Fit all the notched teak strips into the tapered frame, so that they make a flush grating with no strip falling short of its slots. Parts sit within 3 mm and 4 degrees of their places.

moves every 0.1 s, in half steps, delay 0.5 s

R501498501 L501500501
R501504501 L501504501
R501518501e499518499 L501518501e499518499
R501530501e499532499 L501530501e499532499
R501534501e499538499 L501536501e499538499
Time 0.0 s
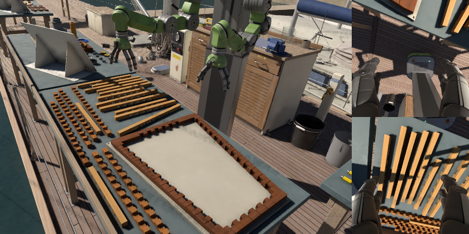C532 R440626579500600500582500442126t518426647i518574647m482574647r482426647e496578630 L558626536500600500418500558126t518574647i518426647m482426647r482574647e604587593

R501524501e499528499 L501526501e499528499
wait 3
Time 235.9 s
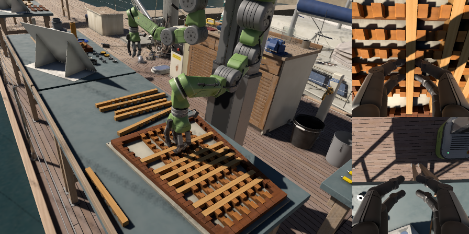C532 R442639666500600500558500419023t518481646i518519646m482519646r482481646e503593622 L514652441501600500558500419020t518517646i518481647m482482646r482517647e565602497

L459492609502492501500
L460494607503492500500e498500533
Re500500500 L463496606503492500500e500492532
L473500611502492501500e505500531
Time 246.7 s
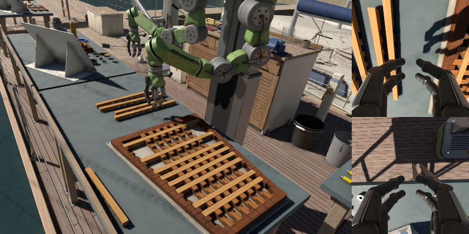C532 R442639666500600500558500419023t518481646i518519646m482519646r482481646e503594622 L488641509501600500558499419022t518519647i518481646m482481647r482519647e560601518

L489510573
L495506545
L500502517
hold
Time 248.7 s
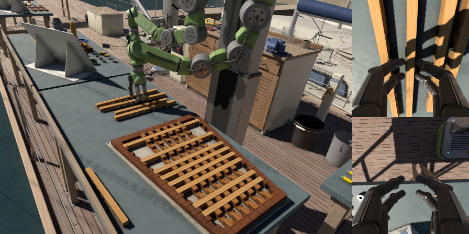C532 R442639666500600500558500419023t518481646i518519646m482519646r482481646e503595622 L465655537501600500557500418021t518518647i518481646m482481647r482519647e541602528

L503486500t500472484i500540475m500539476r500462477
L503474500i500538476m500537477r500463478
L503462500
L503456500
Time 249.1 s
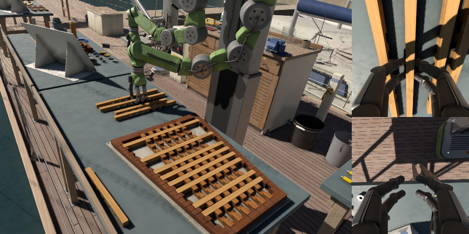C532 R442639666500600500558500419023t518481646i518519646m482519646r482481646e503595622 L465655537500600500557500418015t518514647i518484647m482484647r482515647e541602528

L503458500
L503468500
L502482501
hold
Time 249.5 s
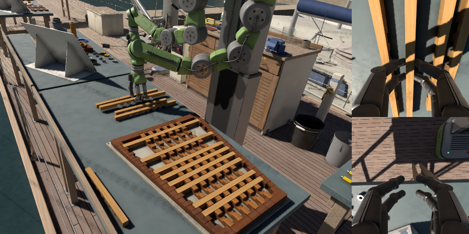C532 R442639666500600500558500419023t518481646i518519646m482519646r482481646e503595622 L465653537500600500557500418011t518513646i518485646m482486646r482513645e541602528

L503498500
hold
hold
hold
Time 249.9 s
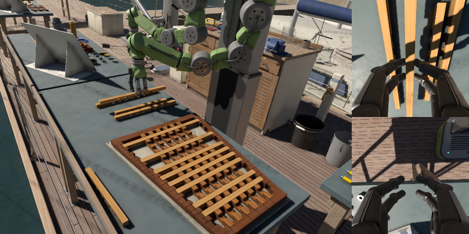C532 R442639666500600500558500419023t518481646i518519646m482519646r482481646e503595622 L465645537500600500557500418011t518513646i518485646m482486646r482513645e540599528

L514494480
L526490457498500499500
L540486430497500498500
L550486416498500496500
L555488409498500496500
L555492406495500497500
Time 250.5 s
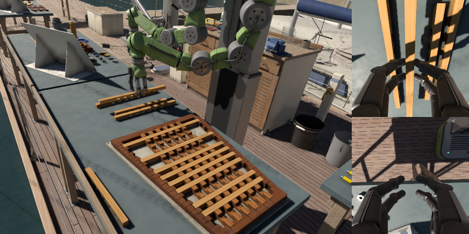C532 R442639666500600500558500419023t518481646i518519646m482519646r482481646e503595622 L465645537500600500557500418011t518513646i518485646m482486646r482513645e540598528

L555496406495498497500e539492474
Re500498500 L556498407495498497500e539490476
L558498409495500497500
L559502407495500494500
